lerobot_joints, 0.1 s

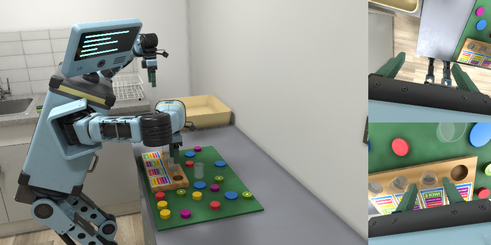R joints 128 47 -104 124 94 -81 72, 411 -192 90, 0 0 -100, 5 -100 0, 55. L joints 145 47 -82 111 -60 109 -110, 398 216 327, 0 0 -100, 0 -100 0, 100. Torso joints 414. Base. Camera 170 -1415 717, 22 91 -35, 97 -25 -4
{"right_j1.pos": 128.5, "right_j2.pos": 47.4, "right_j3.pos": -104.3, "right_j4.pos": 123.8, "right_j5.pos": 94.4, "right_j6.pos": -81.3, "right_j7.pos": 72.0, "right_grip.pos": 50, "left_j1.pos": 145.2, "left_j2.pos": 47.2, "left_j3.pos": -82.3, "left_j4.pos": 110.7, "left_j5.pos": -59.6, "left_j6.pos": 108.9, "left_j7.pos": -109.8, "left_grip.pos": 91, "t1.pos": 414.1, "forward.pos": 0.0, "left.pos": 0.0, "turn_left.pos": 0.0}

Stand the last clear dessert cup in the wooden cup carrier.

{"right_j1.pos": 131.3, "right_j2.pos": 48.3, "right_j3.pos": -103.8, "right_j4.pos": 117.5, "right_j5.pos": 98.2, "right_j6.pos": -83.5, "right_j7.pos": 64.7, "right_grip.pos": 50, "left_j1.pos": 145.1, "left_j2.pos": 47.0, "left_j3.pos": -82.4, "left_j4.pos": 110.6, "left_j5.pos": -59.7, "left_j6.pos": 108.8, "left_j7.pos": -109.9, "left_grip.pos": 91, "t1.pos": 414.2, "forward.pos": -0.1, "left.pos": 0.1, "turn_left.pos": 0.0}
